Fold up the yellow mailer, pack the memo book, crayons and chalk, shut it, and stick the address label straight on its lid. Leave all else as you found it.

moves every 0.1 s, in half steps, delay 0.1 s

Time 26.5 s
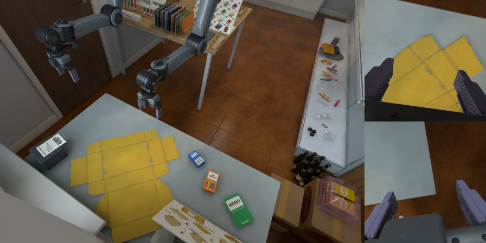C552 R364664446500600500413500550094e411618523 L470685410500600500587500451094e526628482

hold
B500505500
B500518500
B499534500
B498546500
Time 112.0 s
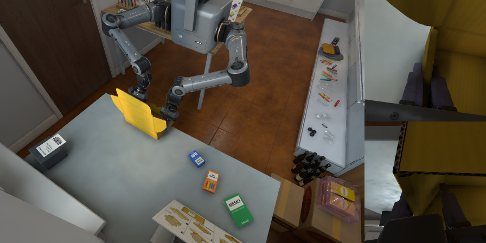C552 R437719440466581452590515460038e410626514 L486721409469582452416500554013e572629426

R499502506502516502500
R497502507503516505500
R492504509503516507500
R491504506503512507500
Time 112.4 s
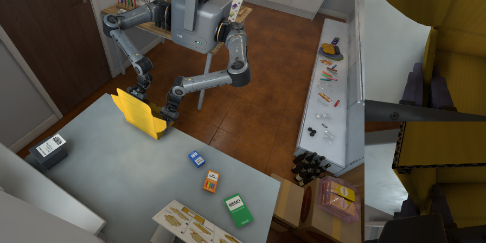C552 R436718441462581456586514451023e412627512 L486721409469582452416500554013e572628426

hold
hold
hold
R495508503505506507504
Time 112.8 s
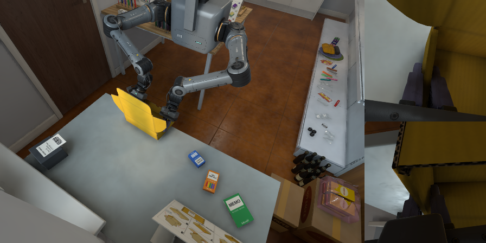C552 R436719441460581457584514448018e412627512 L486721409469582452416500555013e572628426

R495510503
R495520503
R493530503
R495528503
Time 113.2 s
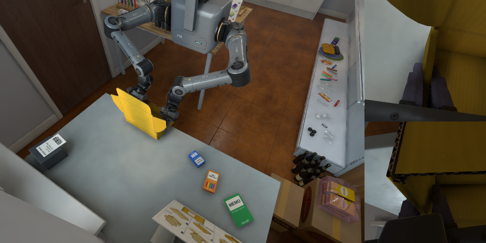C552 R435720441458581458583516447024e413628511 L486721409469582452416500554013e572628426

R493528507
R493528507
R493524507504500503496
R495522507
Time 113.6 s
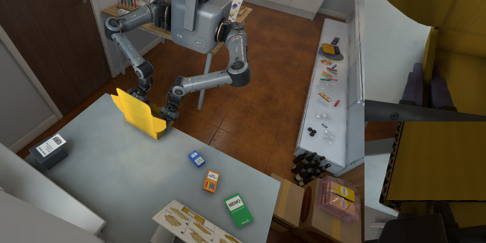C552 R435723441458580458583516447025e414630510 L486721409469582452416500554013e572628426

hold
hold
R493518507
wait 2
R493518507501500504490
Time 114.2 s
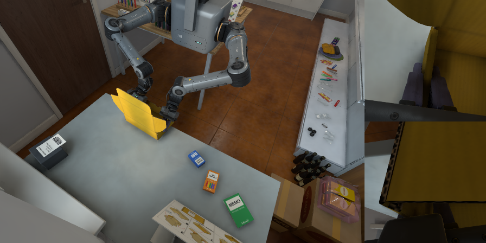C552 R435723441459581459583516447025e414630510 L486721409469582452416500554013e572629426

hold
R497518506501500506491
hold
hold
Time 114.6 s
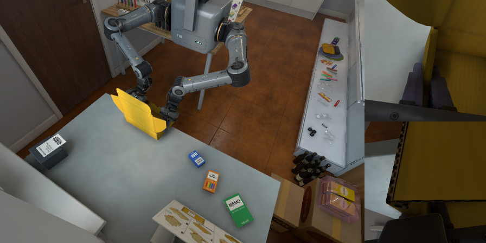C552 R435724442460582459584514447018e413630511 L486721409469582452416500554013e572629426

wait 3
R497516506502500509510
R497516506502500509504
hold
hold
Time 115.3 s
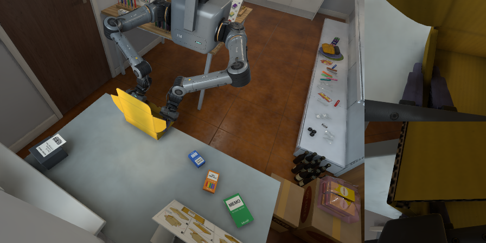C552 R435724442461582459584514447017e412630512 L486721409469582452416500554013e572629426

hold
R497516504
R497518504
R497516504495502505500
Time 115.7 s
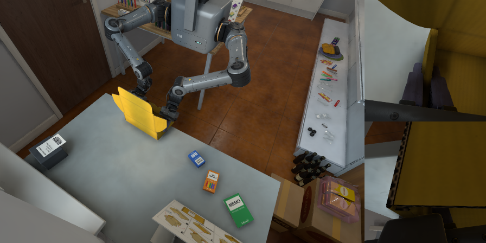C552 R435724442459582461584517448022e414630510 L486721409468582452416500554013e572629426

L502502502
R498516502495502505503
hold
hold
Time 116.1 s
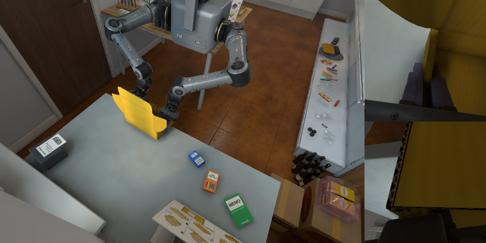C552 R435725442459583461584517448022e414630510 L485721409468582452416500555013e572628426

hold
hold
hold
hold
R500504500488502498500 L504502503
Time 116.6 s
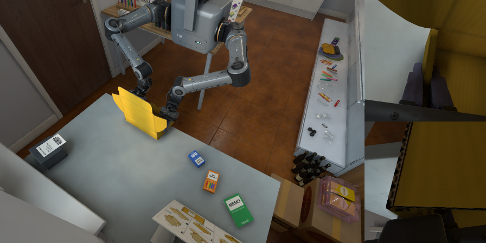C552 R435725442459583462584517448025e414631510 L485721409468581451416500555013e573628426

R503494496482502488500 L506502503
R505486497480502486500 L507502503
R505482497482502486500 L506502503
R503484494488500489500
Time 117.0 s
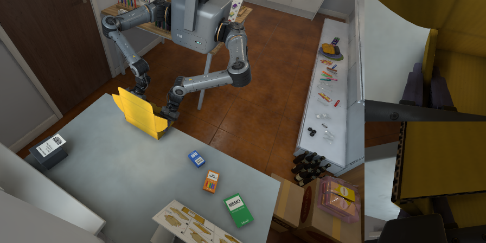C552 R435723442466583455584505446025e409630515 L486721409469582452416499554013e573629425

hold
hold
R502500500500500500485
hold
hold
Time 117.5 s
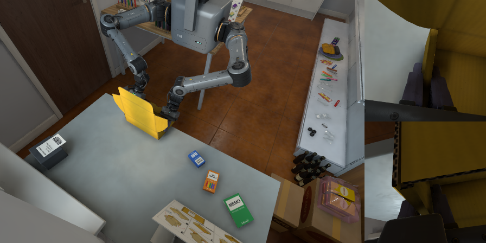C552 R436721441469582452584500446025e406630518 L487721409469582452416500554013e573628425

hold
hold
hold
R498502498 L500502498500498500500
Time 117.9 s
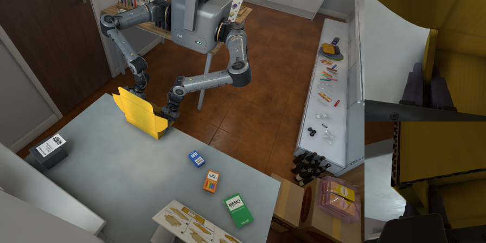C552 R436721441469582452584500446014e406630518 L487721409469582452416500554013e573628426

R494502489500500500495 L498502491
R488502479500498500500 L493502484500496500500
R485502473500496500500 L491502482500494500500
R485502473500496500500 L489502482
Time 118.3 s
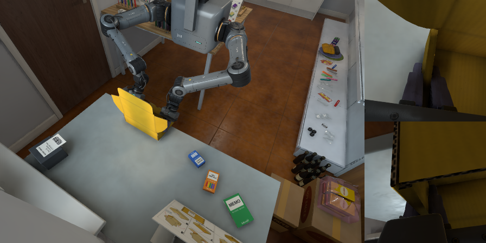C552 R435721440470582452585500447013e406630518 L486721408469582452415500553013e572629426

R485502475500496502500 L489502482500496500500
R486502477500496502517e505496495 L493502482500496500517
R491502486e507494495 L496502489
R497502495
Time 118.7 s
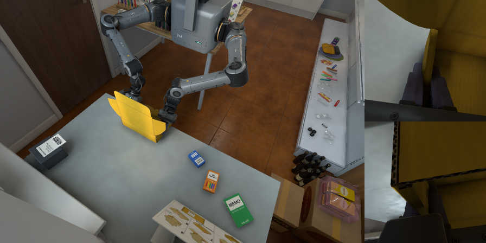C552 R431721433472582450587500450013e407629518 L484721404471582450413500550013e570629426

hold
hold
hold
R502494500 L500494500
